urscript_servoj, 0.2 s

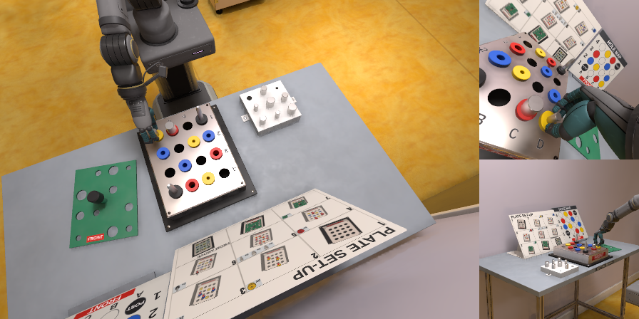R joints 12 16 -4 105 2 22 -1, 539 -120 80, 0 0 -100, 96 -28 0, 22, tips 13 22 105, 18 56 106, 3 56 105. Torso joints 493. Base. Camera 925 -18 660, -35 13 -93, 39 92 -1
servoj([0.2104, 0.2740, -0.0661, 1.8323, 0.0302, 0.3916, -0.0130])
rq_move(186)
set_thumb([0.013, 0.022, 0.105])
set_index([0.018, 0.056, 0.106])
set_middle([0.003, 0.056, 0.105])
set_torso([0.493])
set_base([0.000, 0.000, 0.0000])

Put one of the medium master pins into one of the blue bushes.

servoj([0.2073, 0.2546, -0.0686, 1.8175, 0.0262, 0.4254, -0.0090])
rq_move(187)
set_index([0.018, 0.057, 0.106])
